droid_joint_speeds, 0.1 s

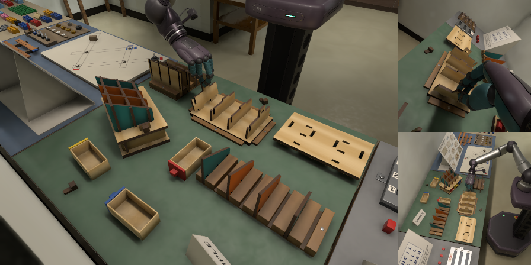R joints 66 87 74 94 -36 57 -82, 493 -7 864, -1 22 -98, 6 97 22, 1, tips 14 39 124, 24 54 126, 6 55 125, -10 42 56, -22 42 51. Torso joints 709. Base. Camera 1002 409 1277, -55 -47 -69, -64 77 -2

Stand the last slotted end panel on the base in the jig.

[-0.07, -0.10, -0.05, 0.04, -0.04, -0.04, 0.12, 1.00, 0.000, 0.000, 0.000, 0.000, 0.000, 0.000, 0.000, 0.000, 0.000, 0.000, 0.000, 0.000, 0.000, 0.000, 0.000, -0.001, 0.000, 0.000, 0.00]
